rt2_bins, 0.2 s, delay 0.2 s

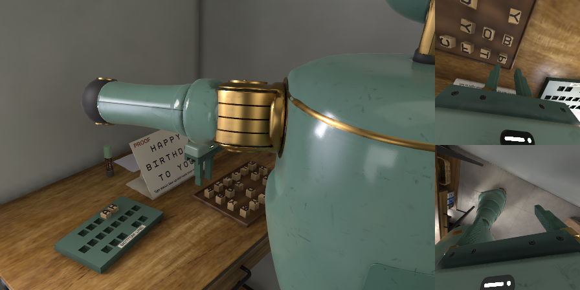R 273 -310 317, 0 0 -100, 0 -100 0, 110. L 385 341 71, 0 0 -100, -85 53 0, 31. Base. Camera -517 249 643, 89 6 -46, 8 -100 3

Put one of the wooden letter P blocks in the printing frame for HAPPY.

0 128 128 128 128 128 128 0 128 127 122 128 127 126 184 128 128 128
